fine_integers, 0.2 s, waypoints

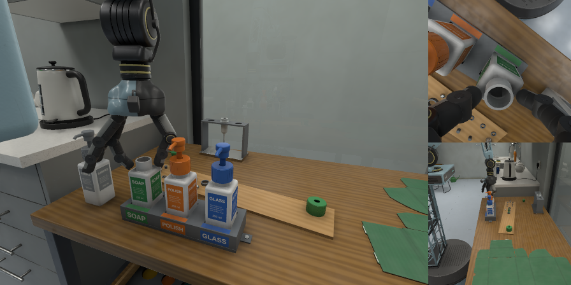R 498 116 146, -2 1 -100, -52 85 2, 44, tips 0 -35 176, 30 105 171, 0 32 179, -30 106 171. Base. Camera 130 -193 339, 89 33 -32, 35 -94 0
49751,11600,14618,8506,-30053,-263,4354,0,-3505,17613,3034,10538,17091,0,3179,17892,-3034,10581,17056,0,0,0

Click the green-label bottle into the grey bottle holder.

49763,11617,15752,8625,-30016,-282,4529,0,-3606,17612,3034,12242,15862,0,3330,17790,-3034,12126,15976,15,0,1
